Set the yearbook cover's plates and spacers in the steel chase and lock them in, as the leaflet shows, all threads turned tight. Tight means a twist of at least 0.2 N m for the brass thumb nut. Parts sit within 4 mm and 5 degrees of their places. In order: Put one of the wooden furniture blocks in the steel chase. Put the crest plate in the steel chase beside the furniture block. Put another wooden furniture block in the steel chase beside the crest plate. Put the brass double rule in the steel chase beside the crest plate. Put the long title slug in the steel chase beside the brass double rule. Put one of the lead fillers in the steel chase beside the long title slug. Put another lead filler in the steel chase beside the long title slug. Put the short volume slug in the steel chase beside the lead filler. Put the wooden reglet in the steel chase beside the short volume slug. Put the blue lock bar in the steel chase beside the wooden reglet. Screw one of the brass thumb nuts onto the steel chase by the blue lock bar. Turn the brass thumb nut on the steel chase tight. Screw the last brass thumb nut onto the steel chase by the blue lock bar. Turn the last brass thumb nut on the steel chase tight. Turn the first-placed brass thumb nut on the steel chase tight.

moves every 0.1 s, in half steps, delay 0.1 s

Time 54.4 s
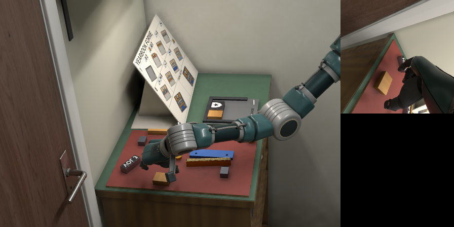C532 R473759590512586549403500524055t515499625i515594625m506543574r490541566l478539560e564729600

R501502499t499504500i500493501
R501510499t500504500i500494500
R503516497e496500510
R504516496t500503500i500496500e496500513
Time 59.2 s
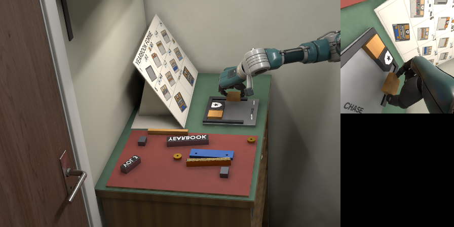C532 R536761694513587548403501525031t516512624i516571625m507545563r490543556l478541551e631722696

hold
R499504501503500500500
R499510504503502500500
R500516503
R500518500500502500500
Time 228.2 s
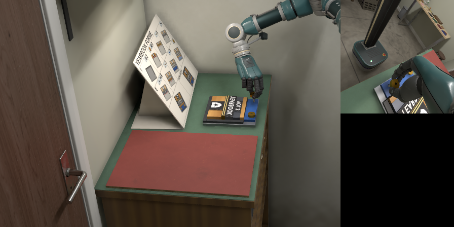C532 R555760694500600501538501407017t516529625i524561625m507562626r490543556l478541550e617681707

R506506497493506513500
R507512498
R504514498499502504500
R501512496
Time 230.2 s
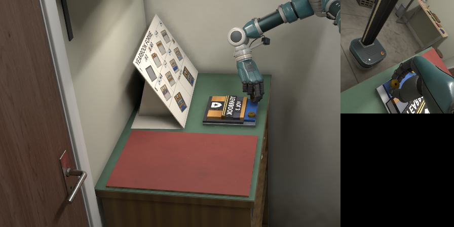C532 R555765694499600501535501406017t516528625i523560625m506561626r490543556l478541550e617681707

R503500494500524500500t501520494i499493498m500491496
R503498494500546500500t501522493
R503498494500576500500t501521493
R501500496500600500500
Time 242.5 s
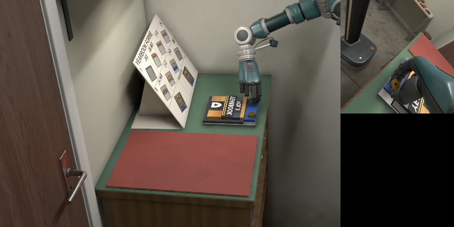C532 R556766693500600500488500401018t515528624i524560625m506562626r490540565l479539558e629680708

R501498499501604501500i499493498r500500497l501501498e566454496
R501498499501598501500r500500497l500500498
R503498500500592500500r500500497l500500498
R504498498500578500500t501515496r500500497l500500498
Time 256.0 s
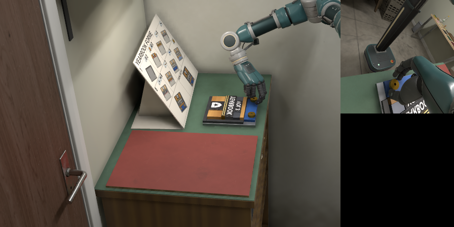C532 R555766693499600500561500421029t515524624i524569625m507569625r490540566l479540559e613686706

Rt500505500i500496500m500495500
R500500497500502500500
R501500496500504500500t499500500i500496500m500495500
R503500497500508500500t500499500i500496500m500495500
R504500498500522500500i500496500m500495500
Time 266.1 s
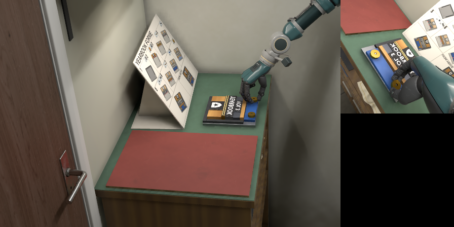C532 R555767692500600499404500473017t515528624i523558625m507561626r490542556l478542551e642666706

Rt500503499i500498499m500497499
Rt500499500i500501500m500501500r500499500
Rt500499500i500501500m500501500
Rt500498500i500501500m500502500
Rt500497500i500502500m500502500
Rt500495500i499506500m500506500r500500502l500499501
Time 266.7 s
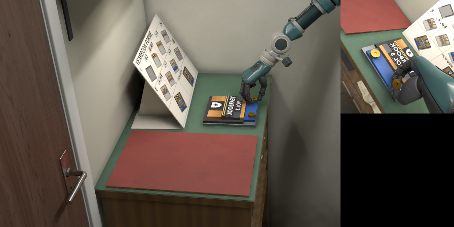C532 R556767692500600499404500473021t515526624i524561625m507564626r490541556l478542551e643666706

Rt500498500i499508499m499508499r500499504l500500503
Rt500500501i500506500r500499503l500499503
Ri501502500m498507500r500499506l501497504
Rl501498504
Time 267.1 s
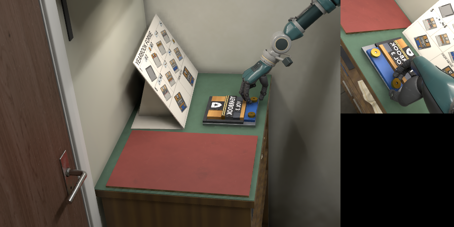C532 R556767692500600499404500474029t515524624i523569625m507567624r490540560l478541554e643666706

Rr500500504l501499503
hold
Rm500506502r500500502l500500502
Rm500506503
Rm500507503
Rm500507503e504512501
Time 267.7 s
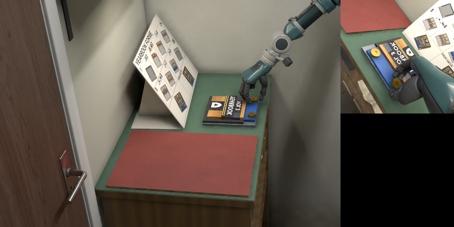C532 R556767692500600499404500474029t515524625i524569625m506568624r490540566l479539559e643666706

Rm500507503
Rm500507503e510522501
R498504496e511526500
Rm500508503e511526500
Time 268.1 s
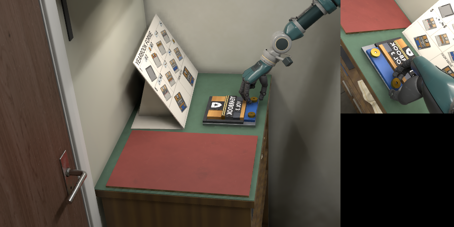C532 R556766692500600499404500474029t515524625i524569625m506568625r490540566l479539559e645669706

hold
R498506496499500499500e507522501
Re510524501
Re510526501
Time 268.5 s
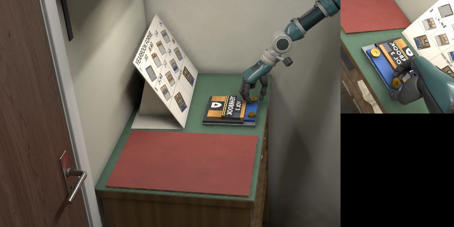C532 R556766693500600499404500474029t515524625i524569625m506568625r490540566l479539559e648673706

Rm500508502e508526500
Re508524500
R500506494m500509502e506522500
Re501514501
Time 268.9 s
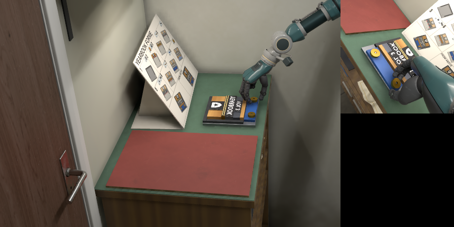C532 R556766693500600499404499474029t515524625i524569625m506568625r490540566l479539559e651678705

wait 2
Rm501508503
hold
R497506494500498497500
R496502496500486497500
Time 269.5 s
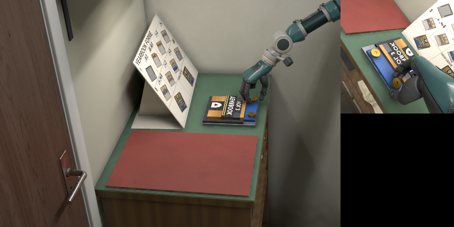C532 R556766693500600499404500474029t515524625i524569625m506569625r490540566l479539559e651678705

R494496497501472499500
R496494496501454499500
R496494496501436499500
R496492496501426501500m501507501
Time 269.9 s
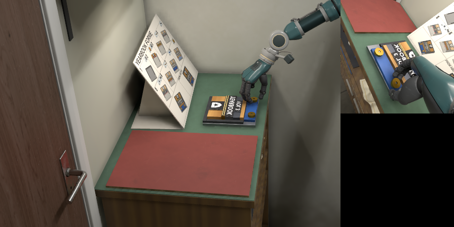C532 R556765693501600500413501451030t515524625i524569625m507571627r490540566l479539559e648680706

R496494496500412503500m500505500
R497496497499398501500m500502499
R499498499500392500500m499495498
R500498497500390500500m499493498
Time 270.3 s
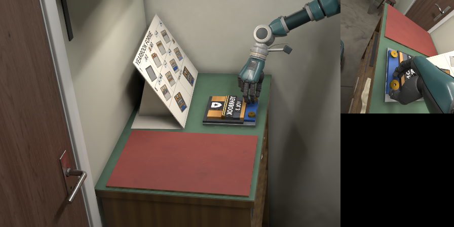C532 R555765693500600501462501407033t515524625i524569625m507576627r490540566l479539560e633681708

R501502496500390500500
R503504497500392500500e399496493
R501506499500408500500
R501504499501428501500
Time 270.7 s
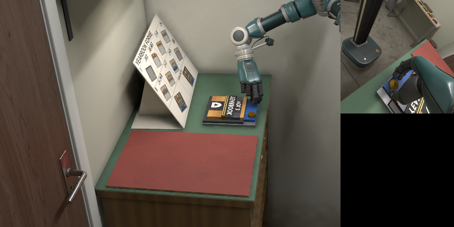C532 R555765693499600500538500408030t515524625i524569625m506569625r490540566l479539560e614680707

R503504497501458499500
R503500497501484499500
hold
hold
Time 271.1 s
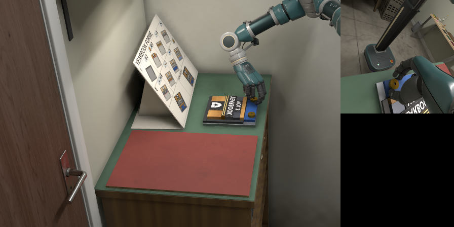C532 R555766693500600500560501420030t515524625i524569625m506569625r490540566l479539560e610681706

R501500499500502500500t500503499i500499500m500498500
Rt500506499i500496500m500496500
R503500497500504500500t500505500m500496500
R503498497500506500500t500499500i500496500m500496500
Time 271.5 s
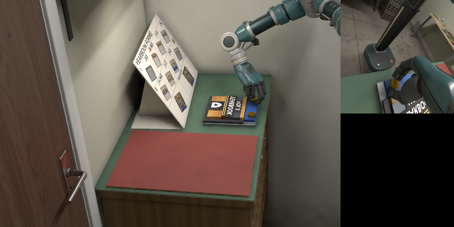C532 R555766694500600500559501419023t515527624i524566625m506566625r490540566l479539560e610681706

R503498497500522500500i500496500m500496500
R503500497500542500500i500496500m500496500
R504500498500570500500i500496500m500496500
R503498497500592500500i500495500m500495500
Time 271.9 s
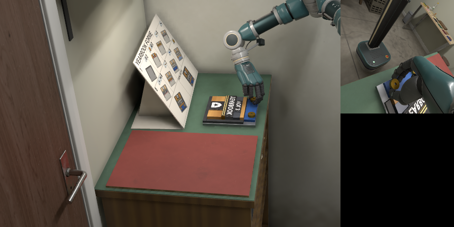C532 R555766693500600501532501405021t514525624i524561625m506561625r490540566l479539560e616681707

R503498497500604500500i500495500m500495500
R501500499500606500500t501505500i499500500m500498499
R500500500500608500500t501511498i499499499m500495497r500501498l500501498e595502496
R501500501500606500500t502517496i499496498m500492496r500500497l501500497
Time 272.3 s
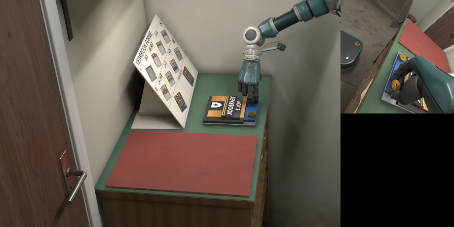C532 R555766693501600501457501410018t515526624i524559625m506561626r490540566l479539559e635681708

R503500500500598500500t502517495i499494497m499490495r500500497l501500497
R504500498500588500500t501517495i499492497m499488495r500500497l501501497
R504500498501576501500t501516496r500500497l501500498
R503498500503562500500t501515496m500489496r500500497l500500498
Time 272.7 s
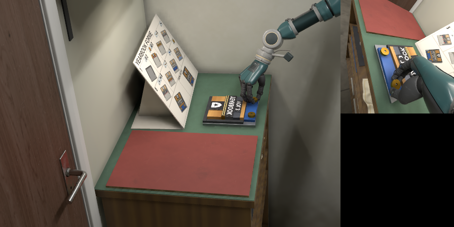C532 R555767692501600500411501454016t514529624i524558624m506562625r490540561l479540555e648678706

R503500500501550499500i498494498r500500497l500500498
R503500500500546500500
R503502500500546500500t504515496r500501497l500501498
R504502498501548499500
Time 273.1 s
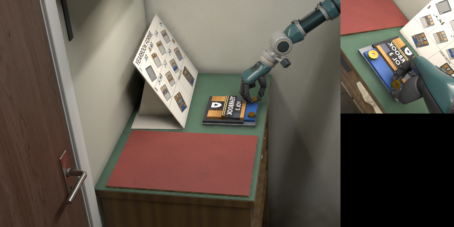C532 R555766692500600499401500487016t513529624i523558625m507562626r490540558l479540553e649675705

R506502500501552496500
R506502500500554497500r499501499l500501499
R506504500500554497500
R506504500501566496500
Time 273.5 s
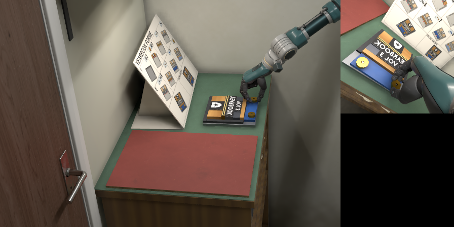C532 R554766692500600499403500525016t514529624i523558625m507562626r490541557l478541551e650678705

R507502498501584496500i499493498r500502499
R506502497500596497500
R506502497500604497500t501513496m499486494
R506502497501606496500
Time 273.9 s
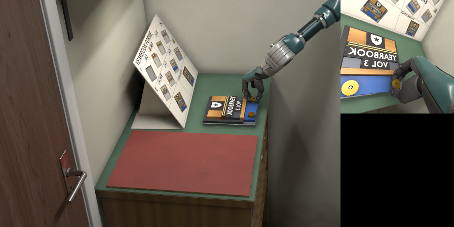C532 R554766693500600499440501580016t516530624i524559625m507563626r490543556l478541551e638681708

R507502496501608496500e387506504
R505502494500608497500e388502496
R505502494500606497500e399498490
R507500493500598497500t499513496m499488495
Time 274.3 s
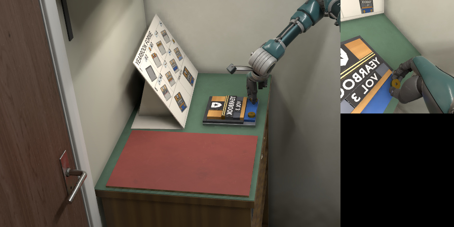C532 R554766694499600499514501599016t517529624i524559625m506562626r490543556l478541551e616681707

R505500491498580496500t498514496m499487494
R505500491498554496500
R505500491500526497500
hold
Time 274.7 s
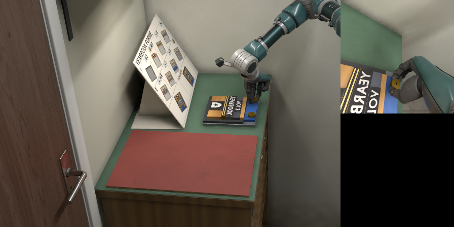C532 R554766694499600500553500585016t517529624i524559625m506562626r490543556l478541551e608682706

hold
R504496490499486499500t497511497i499493498m499489496
R504492490499466499500t499504499i500497499m500496498
R504490490497434500500t500499500i499500500m501500500
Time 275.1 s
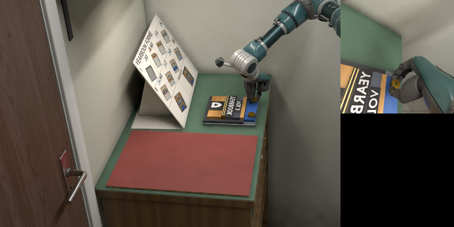C532 R554766694500600500544500590017t517530624i525560626m506562626r490543556l478541551e610682706

R504488493499406501500t500498500i499500500m500501500
R503490494501394501500t499497500i499500499m500501499
R500494494501390501500t500497500i500499499m500502499
R498498496500388500500t500495500i499501498m500506499r500499501l500500501
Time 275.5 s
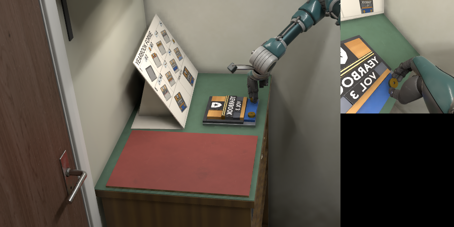C532 R555764693501600499474501597023t517527624i525566626m506565625r490543556l478541551e627681708

R498498496500388503500t499498500i499504499r500498504l500500503
R501498496500392503500i499505499r500499503l500499503e608496484
R503496497500396503500i500503500m500500501r500499506l501498505
R503496500500408503500t499500500i500501500m500499500l500499503
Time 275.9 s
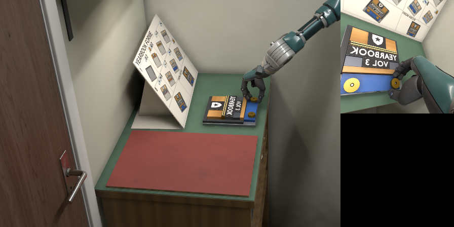C532 R555765692502600499413502550030t516525624i524570625m506570625r490541560l478540555e647680706

R501496501502424504500i500499500m500499500r500500504l500500503e521462492
R500498500500432503500r500500502l500500502
R500498500501440501500r500500502e480456501
R497496500501452501500
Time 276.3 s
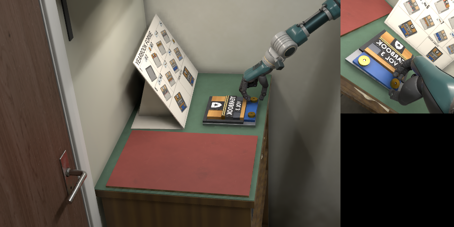C532 R555765692502600500400502500029t515524624i524569625m506569625r490541565l478540558e649672705

R499498499501460501500r500499501l501500501e476474502
R500498497500460503500r500499501
R501500496500460500500
R501500496500460500500l500499501
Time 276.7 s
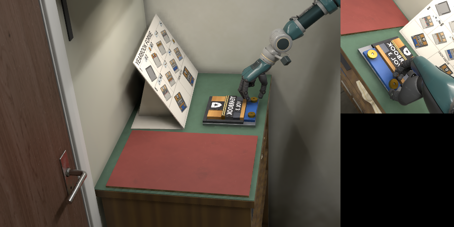C532 R555765693501600500404501471029t515524624i523569625m506569625r490540566l479540559e645669706

R501500496500450500500
R501498496499438501500
R500498494499430501500
R500498494499418501500
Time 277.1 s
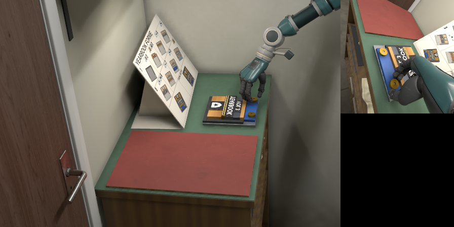C532 R556765693501600500425501434029t515524624i523569625m506569625r490540566l479539560e642674707

R500498497500402500500
R501498499501394501500
R501500499501392501500
R501502499500392500500
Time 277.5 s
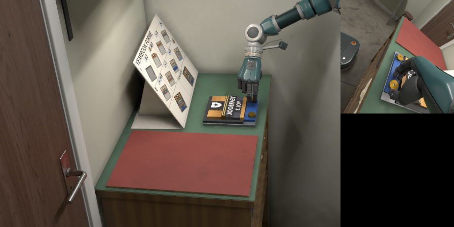C532 R555765693499600500490500401029t515524624i524569625m506569625r490540566l479539560e628681708

R501506499501392499500
R501508499503406500500
R501508499503428500500
R503504500501458499500
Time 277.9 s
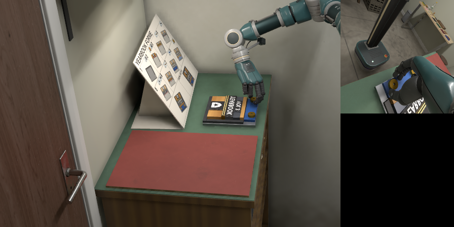C532 R555766693499600499554500416029t515524624i523569625m506569625r490540566l479539560e614687707

R503502500501484499500
hold
hold
hold
R503498497
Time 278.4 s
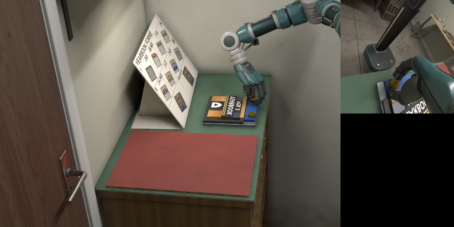C532 R555766693499600500560500420029t515524624i523569625m506569625r490540566l479539560e613687706

Rt500504500i500497500m500496500
R503500497m500495500
R501500496500502500500t500501500i500496500m500495500
R501500496500504500500t500499500i500496500m500495500
R503500497500510500500i500496500m500495500
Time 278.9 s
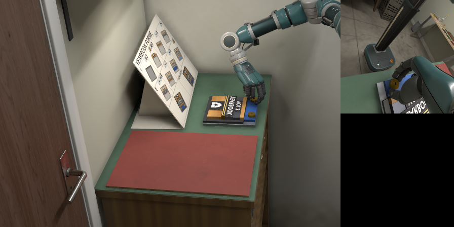C532 R555766693500600500559500419023t515525624i524564625m506563625r490540566l479539560e613687706

R503500497500528500500i500496500m500495500
R503500497500552500500i500496500m500495500
R504500498500580500500i500496500m500500499
R503500500500600500500t501506499i500499500m500498499l500500499
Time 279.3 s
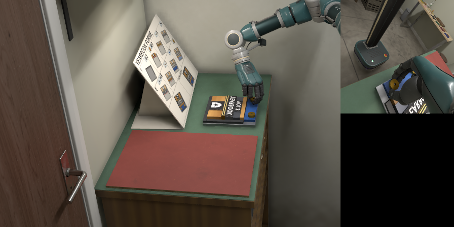C532 R555767692500600500526500403021t515524625i524560625m506559626r490540566l479539560e620685707

R503500500500610500500t501513497i499498498m500495497r500500498l500501498
R501500499500612500500t502518495i499495497m500491496r500500497l501500497
R501500499500612500500i499493498m499490496r500500497l501501497e576464498
R503500497500604500500r500500497
